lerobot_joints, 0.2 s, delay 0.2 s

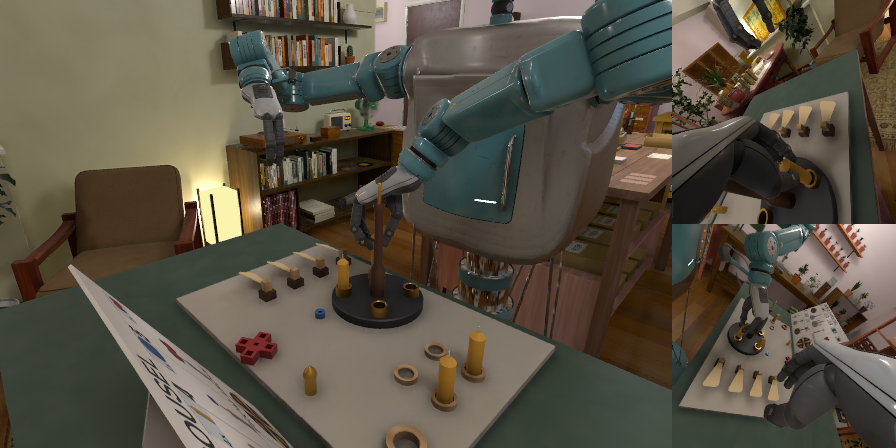R joints 59 73 -36 120 103 -75 -22, 407 -268 230, 0 0 -100, 42 91 0, 35, tips 15 22 124, 21 72 125, 4 72 125. L joints 105 15 -114 128 42 -60 87, 354 -39 103, 0 0 -100, -71 70 0, 9, tips 16 -34 124, 25 -58 125, 6 -58 125. Torso joints 301. Base. Camera 842 393 382, -63 -69 -36, -74 68 -2
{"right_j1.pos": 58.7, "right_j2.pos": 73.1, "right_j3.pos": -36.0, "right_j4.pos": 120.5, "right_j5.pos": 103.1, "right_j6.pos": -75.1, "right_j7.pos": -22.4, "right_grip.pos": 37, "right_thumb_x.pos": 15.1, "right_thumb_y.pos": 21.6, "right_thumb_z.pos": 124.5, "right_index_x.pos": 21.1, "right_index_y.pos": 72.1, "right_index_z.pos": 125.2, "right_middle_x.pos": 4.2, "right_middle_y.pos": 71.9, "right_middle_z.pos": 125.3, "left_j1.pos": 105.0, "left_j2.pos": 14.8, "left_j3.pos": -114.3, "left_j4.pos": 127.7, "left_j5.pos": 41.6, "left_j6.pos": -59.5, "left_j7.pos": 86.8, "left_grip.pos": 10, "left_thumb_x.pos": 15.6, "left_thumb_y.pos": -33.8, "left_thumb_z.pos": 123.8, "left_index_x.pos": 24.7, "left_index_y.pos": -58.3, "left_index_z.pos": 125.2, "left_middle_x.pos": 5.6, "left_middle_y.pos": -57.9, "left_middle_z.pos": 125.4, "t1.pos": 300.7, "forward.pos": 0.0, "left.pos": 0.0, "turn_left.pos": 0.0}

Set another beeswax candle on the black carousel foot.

{"right_j1.pos": 58.7, "right_j2.pos": 73.1, "right_j3.pos": -36.0, "right_j4.pos": 120.4, "right_j5.pos": 103.1, "right_j6.pos": -75.1, "right_j7.pos": -22.4, "right_grip.pos": 37, "right_thumb_x.pos": 15.2, "right_thumb_y.pos": 21.3, "right_thumb_z.pos": 124.5, "right_index_x.pos": 21.0, "right_index_y.pos": 71.3, "right_index_z.pos": 125.6, "right_middle_x.pos": 4.2, "right_middle_y.pos": 72.1, "right_middle_z.pos": 125.3, "left_j1.pos": 103.6, "left_j2.pos": 14.2, "left_j3.pos": -114.8, "left_j4.pos": 126.6, "left_j5.pos": 40.3, "left_j6.pos": -59.5, "left_j7.pos": 86.9, "left_grip.pos": 0, "left_thumb_x.pos": 16.7, "left_thumb_y.pos": -53.0, "left_thumb_z.pos": 116.7, "left_index_x.pos": 22.3, "left_index_y.pos": -48.3, "left_index_z.pos": 121.3, "left_middle_x.pos": 5.3, "left_middle_y.pos": -47.7, "left_middle_z.pos": 120.3, "t1.pos": 300.7, "forward.pos": 0.0, "left.pos": 0.0, "turn_left.pos": 0.0}
